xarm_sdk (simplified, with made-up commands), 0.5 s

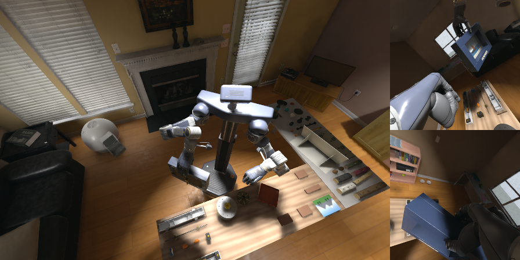R 520 -103 712, 0 0 -100, 100 0 0, 48, tips 15 16 124, 21 78 125, 4 81 125, -12 77 121, -28 76 109. L 419 217 621, 28 -24 -93, -71 60 -37, 0, tips 21 -44 80, 17 -47 124, 6 -43 74, -10 -40 66, -22 -38 60. Base. Camera 842 112 1587, -54 -27 -79, -41 91 -3
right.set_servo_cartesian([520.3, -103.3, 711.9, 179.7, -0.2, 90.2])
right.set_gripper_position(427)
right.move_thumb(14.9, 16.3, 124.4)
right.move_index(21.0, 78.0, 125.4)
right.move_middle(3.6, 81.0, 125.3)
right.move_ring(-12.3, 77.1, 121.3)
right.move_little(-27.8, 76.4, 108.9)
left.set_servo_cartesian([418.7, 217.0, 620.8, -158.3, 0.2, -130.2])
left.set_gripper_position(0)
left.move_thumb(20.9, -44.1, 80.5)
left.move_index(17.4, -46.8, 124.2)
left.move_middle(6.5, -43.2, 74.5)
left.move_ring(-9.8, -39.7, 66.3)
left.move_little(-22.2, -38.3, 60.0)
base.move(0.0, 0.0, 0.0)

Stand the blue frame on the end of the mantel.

right.set_servo_cartesian([520.0, -101.9, 713.9, 179.7, 0.0, 90.2])
right.set_gripper_position(292)
right.move_thumb(16.3, 58.3, 109.4)
right.move_index(19.9, 55.2, 120.3)
right.move_middle(4.6, 67.3, 122.2)
right.move_ring(-11.5, 70.1, 119.7)
right.move_little(-28.8, 75.4, 108.9)
left.set_servo_cartesian([418.4, 218.1, 620.8, -158.2, 0.2, -130.2])
left.move_thumb(21.4, -44.3, 80.4)
left.move_index(16.8, -47.9, 124.9)
left.move_middle(6.3, -43.5, 75.0)
left.move_ring(-9.8, -39.7, 66.2)
left.move_little(-22.1, -38.4, 60.4)
base.move(-47.5, -32.8, -14.0)
